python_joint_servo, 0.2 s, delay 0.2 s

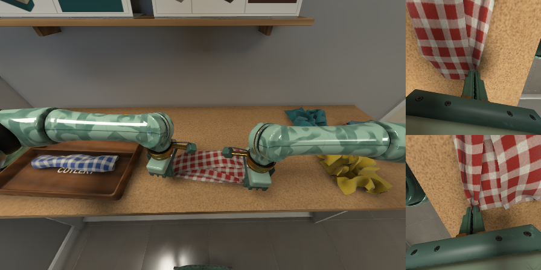R joints 96 43 -96 129 110 -101 32, 393 -145 835, 0 1 -100, 100 -7 0, 2. L joints 100 35 -99 118 113 -98 13, 429 116 837, 0 0 -100, -98 20 0, 2. Torso joints 231. Base. Head 0 46. Camera 194 0 1266, 70 0 -72, 0 -100 0
right.servo_j([1.670, 0.747, -1.677, 2.243, 1.922, -1.765, 0.558])
right.gripper.move(0.002)
left.servo_j([1.743, 0.608, -1.730, 2.066, 1.964, -1.710, 0.221])
left.gripper.move(0.002)
torso.move(0.231)
base.move(0.000, 0.000, 0.000)
head.move(0.001, 0.799)

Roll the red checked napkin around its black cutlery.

right.servo_j([1.710, 0.754, -1.664, 2.254, 1.982, -1.782, 0.540])
right.gripper.move(0.003)
left.servo_j([1.792, 0.607, -1.729, 2.081, 2.022, -1.732, 0.257])
left.gripper.move(0.003)
